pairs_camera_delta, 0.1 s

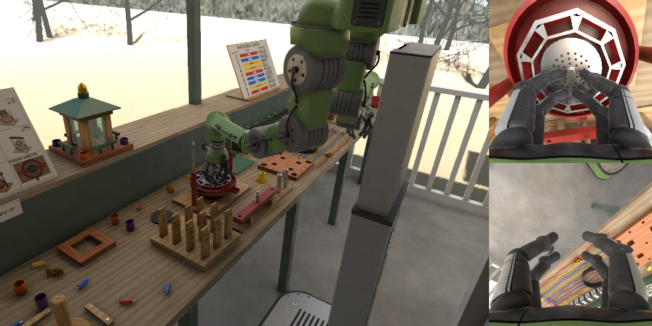R 534 -134 1641, -5 90 44, -98 5 -21, 35, tips 18 -26 147, 18 26 147, -18 26 147, -18 -26 147. L -118 70 1427, -8 88 46, 74 -26 62, 21, tips 18 20 146, 18 -17 146, -18 -10 145, -18 10 145. Base. Camera 785, 5 -90 -44

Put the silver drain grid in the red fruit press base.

R: grip=+1 thumb thumb_x=+0 thumb_y=-1 thumb_z=+0 index index_x=+0 index_y=+0 index_z=+0 middle middle_x=+0 middle_y=+0 middle_z=+0 ring ring_x=+0 ring_y=-1 ring_z=+0 | L: position x=+0 y=+1 z=+0 grip=+8 thumb thumb_x=+0 thumb_y=+1 thumb_z=+0 index index_x=+0 index_y=-7 index_z=+0 middle middle_x=+0 middle_y=-17 middle_z=+1 ring ring_x=+0 ring_y=+16 ring_z=+1 | base forward=+0 left=+0 turn_left=+0.0
